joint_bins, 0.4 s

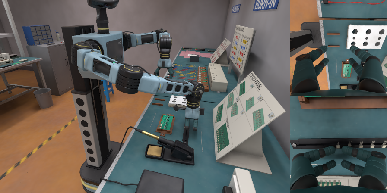R joints 78 25 -97 64 83 -72 -49, 581 -155 11, 5 0 -100, 0 100 0, 11, tips 19 -14 109, 19 14 109, -19 13 109, -19 -14 109. L joints 96 40 -92 119 -86 89 79, 386 98 169, 0 0 -100, 100 0 0, 54, tips 19 35 131, 19 -35 131, -19 -35 131, -19 35 131. Torso joints 681. Base. Camera 551 -860 523, -26 86 -44, 96 29 -1

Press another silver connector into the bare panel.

127 127 128 126 128 129 127 23 128 130 128 128 127 128 128 127 128 128 130 128 128 128 128 128 128 128 128 124 128 128 128 128 128 128 128 128 128 128 128 128 128 128 128 128
